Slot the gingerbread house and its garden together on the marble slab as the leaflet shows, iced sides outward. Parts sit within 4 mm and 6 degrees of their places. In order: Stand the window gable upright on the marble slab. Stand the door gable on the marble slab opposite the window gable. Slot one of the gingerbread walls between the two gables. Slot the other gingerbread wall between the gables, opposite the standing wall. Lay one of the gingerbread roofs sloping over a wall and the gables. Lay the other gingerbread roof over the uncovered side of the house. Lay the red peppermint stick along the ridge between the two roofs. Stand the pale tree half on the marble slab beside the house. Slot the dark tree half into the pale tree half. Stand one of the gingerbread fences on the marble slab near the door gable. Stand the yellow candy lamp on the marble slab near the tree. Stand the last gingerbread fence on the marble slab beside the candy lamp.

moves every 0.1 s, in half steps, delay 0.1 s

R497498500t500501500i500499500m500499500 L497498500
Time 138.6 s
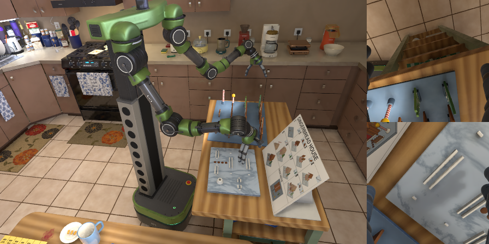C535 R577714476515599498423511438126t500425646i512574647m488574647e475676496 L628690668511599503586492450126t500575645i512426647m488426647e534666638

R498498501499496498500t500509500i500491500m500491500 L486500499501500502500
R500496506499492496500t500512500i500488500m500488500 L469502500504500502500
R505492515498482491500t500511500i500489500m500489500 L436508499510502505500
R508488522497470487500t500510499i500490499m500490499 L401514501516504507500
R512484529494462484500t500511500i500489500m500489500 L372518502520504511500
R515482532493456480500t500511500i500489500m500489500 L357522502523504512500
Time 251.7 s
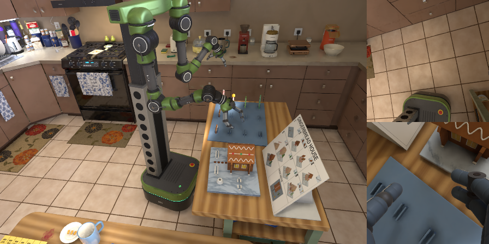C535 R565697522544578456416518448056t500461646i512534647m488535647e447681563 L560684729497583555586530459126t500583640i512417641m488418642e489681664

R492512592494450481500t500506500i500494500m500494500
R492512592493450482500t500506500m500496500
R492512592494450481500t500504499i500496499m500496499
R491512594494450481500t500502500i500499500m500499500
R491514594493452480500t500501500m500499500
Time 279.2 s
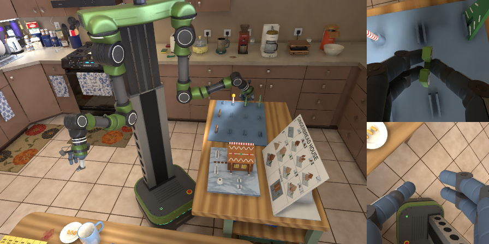C535 R360696449455589504437465570029t500476646i512522647m488523647e407681527 L599708605520585549587508452002t500509645i512490647m488490647e490681587

L470462364497564503500
L470464364497564503500
L469464366497564503500
L470464364497564503500
L470464364497564503500
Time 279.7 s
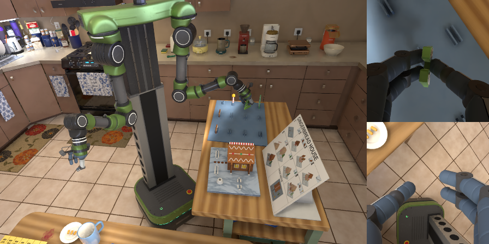C535 R360696449455589504437465570029t500476646i512522647m488523647e407681527 L594700578536586537560508421002t500509645i512490647m488490647e485681590

L469464366497564503500
L469462366497564503500
L467462367497564503500
L467464367497564503500
L467464367496564501500
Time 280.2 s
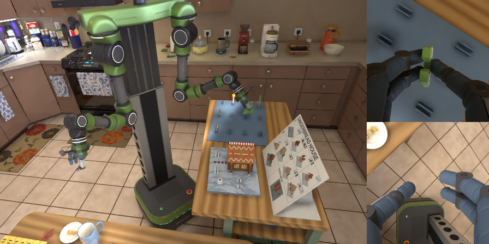C535 R360696449455589504437465570029t500476646i512522647m488523647e407681527 L589693552547587518523508403002t500509645i512490647m488490647e488681591

L467464367497564500500
L466464368497564500500
L465466367497562500500
L465464367498562501500
L465464367497562503500
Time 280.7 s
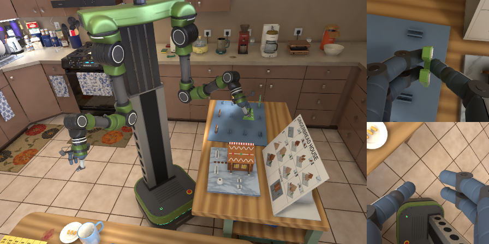C535 R360696449455589504437465570029t500476646i512522647m488523647e407681527 L583686526550587497481507402002t500509645i512490647m488490647e498681587

L465464367498564501500
L465464367496564501500
L463466368497564500500
L462468369497564500500t500492497i500508497m500509496
L461474372497564500500
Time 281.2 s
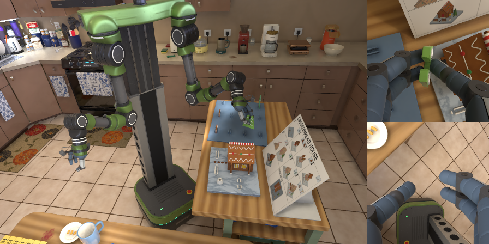C535 R360696449455589504437465570029t500476646i512522647m488523647e407681527 L576680499544587477444506418002t500509645i512490647m488490647e510680576

L463482374497564500500
L461494378497562500500
L459506379497562500500
L459524382497562500500
L461542384497564500500
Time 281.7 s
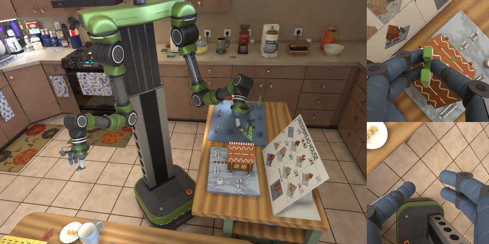C535 R360696449455589504437465570029t500476646i512522647m488523647e407681528 L569677475531586460415506448002t500510646i512490647m488491647e519675561

L462566388497564500500
L463590392498562501500
L463612402497560503500
L464628415496556501500
L470636434496548501500
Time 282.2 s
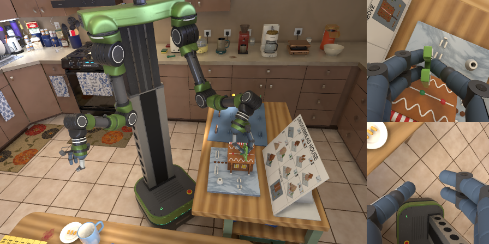C535 R360696449455589504437466570029t500476646i512522647m488523647e407681528 L561690452512586450401506486002t500510646i512490647m488491647e524669549

L475636450496538501500
L484616469497524500500
L490592485497514500500
L496556495
hold
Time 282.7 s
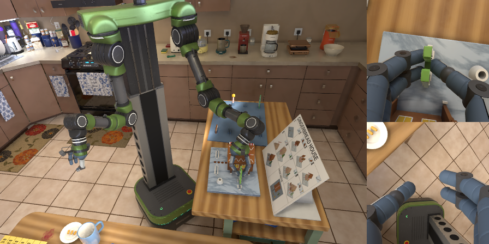C535 R360696449455589504437465570029t500476646i512522647m488523647e407681528 L556714442499585447401505511002t500510646i512490647m488491647e527664542

hold
hold
hold
hold
L500500503500502497500
L503502503499502496500
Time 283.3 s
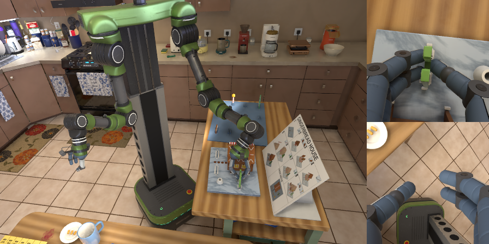C535 R360696449455589504437465570029t500476646i512522647m488523647e407681528 L556718441498585447401505512002t500510646i512490647m488491647e527664541

L503506503
L501510502497502497500
L500514503
L500514503
L500514503
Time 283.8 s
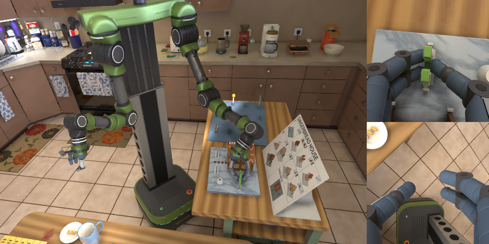C535 R360696449455589504437465570029t500476646i512522647m488523647e407681528 L556720441499584446401507513002t500510646i512490647m488491647e527664542

L500512503
L500508503
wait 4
Lt500494498i500505498m500506498
Lt500498499i500502499m500502499
Lt500501500i500499500m500499500
Lt500502500i500498500m500498500
Lt500503500i500497500m500497500
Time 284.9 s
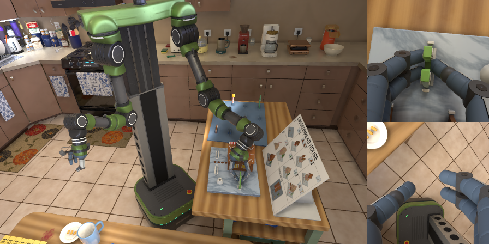C535 R360696449455589504437465570029t500476646i512522647m488523647e407681528 L557722442499584446401507513004t500511646i512489647m488490647e527664541

Lt500504500i500496500m500496500
Lt500509500i500492500m500491500
hold
hold
Lm500498500
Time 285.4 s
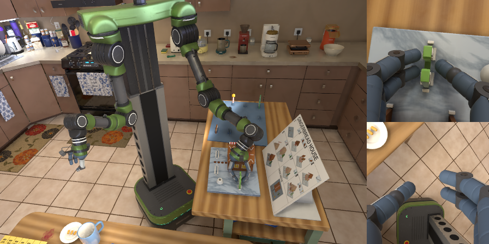C535 R360696449455589504437465570029t500476646i512522647m488523647e407681528 L557722442499584446401507513020t500519646i512482647m488482647e527664541

L500496503
L499484511
L500468521t500502500i500498500m500498500
L502446536
L506428547500496500500
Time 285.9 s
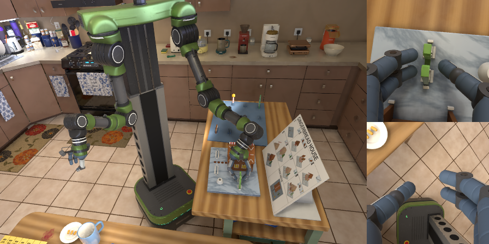C535 R360696449455589504437465570029t500476646i512522647m488523647e407681528 L557720443499584446401507513025t500522646i512479647m488479647e527665542

L523406554500486500500
L541394557502474499500
L564386559500462497500
L580392563500452497500
L589402566500444497500
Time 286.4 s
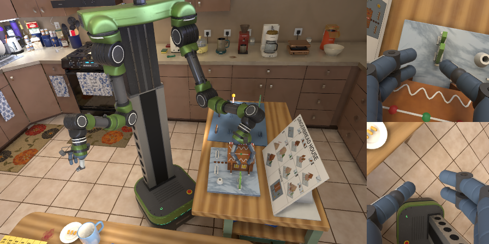C535 R360696449455589504437465570029t500476646i512522647m488523647e407681528 L563702453507584447400508500028t500523646i512478647m488478647e525669550

L588418575499440498500
L583434581499440498500
L576450588499440498500
L568464594502440499500
L564476598500438500500
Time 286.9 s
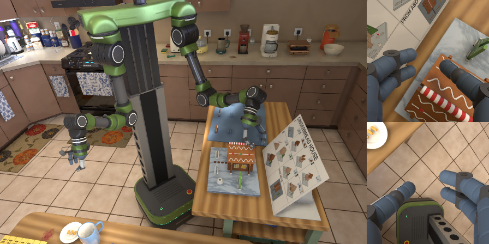C535 R360696449455589504437465570029t500476646i512522647m488523647e407681528 L580688467528584453408509462028t500523646i512478647m488478647e526672557

L557486604501438502500
L553494608501438502500
L548500611501440502500
L544506615502440499500
L539510616502438499500
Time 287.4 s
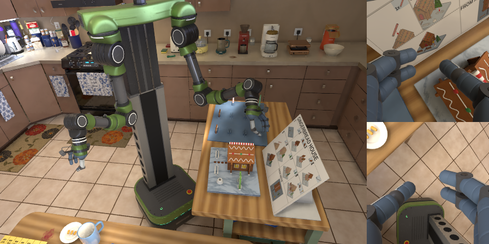C535 R360696449455589504437465570029t500476646i512522647m488523647e407681528 L591686487543585469430509429028t500523646i512478647m488478647e522676566

L538512618500438500500
L538512618500438500500
L536512619501440502500
L538514621501440502500
L536514619501438502500
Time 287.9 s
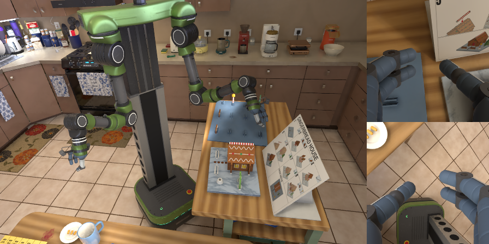C535 R360696449455589504437466570029t500476646i512522647m488523647e407681528 L599688510551585488464509407028t500523646i512478647m488478647e514679575

L536514619500438500500
L535514620502438499500
L535516623502438499500
L535516623502440499500
L533516622500440500500
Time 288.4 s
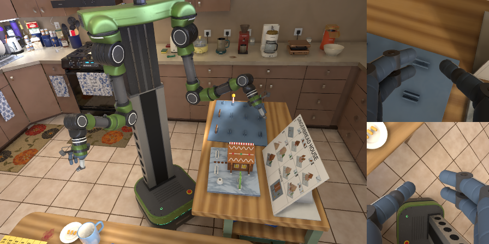C535 R360696449455589504437465570029t500476646i512522647m488523647e407681527 L606691533551585510504509400028t500523646i512478647m488478647e509680581

L533516622500440500500
L533516622500438500500
L533514622500438497500
L532514623500438497500
L532514623500438497500
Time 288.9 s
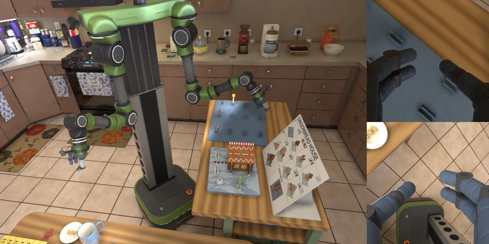C535 R360696449455589504437465570029t500476646i512522647m488523647e407681527 L613695557543586528542509410028t500523646i512478647m488478647e507681583

L532514623500440497500
L533514624500440497500
L532516626502440499500
L530516627502438499500
L529518628502438499500
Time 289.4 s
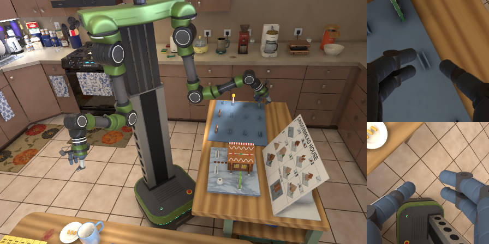C535 R360696449455589504437466570029t500476646i512522647m488523647e407681527 L619698581529585543574508434028t500523646i512478647m488478647e510680584

L527516627500440497500
L528514624500442494500
L528512618500444494500
L522510602502452496500
L517506581500462497500
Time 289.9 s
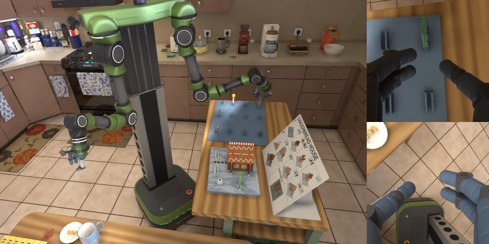C535 R360696449455589504437466570029t500476646i512522647m488523647e407681527 L624701604512585551594506467028t500523646i512478647m488478647e518679586

L509504550
hold
L499500511
L498498504502498499500
hold
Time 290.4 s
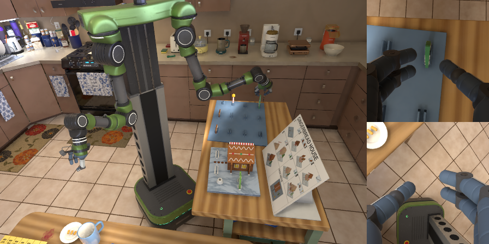C535 R360696449455589504437465570029t500476646i512522647m488523647e407681527 L626702613506585552598506480028t500523646i512478647m488478647e523678587

hold
hold
L499510508
L500522518
L501536526
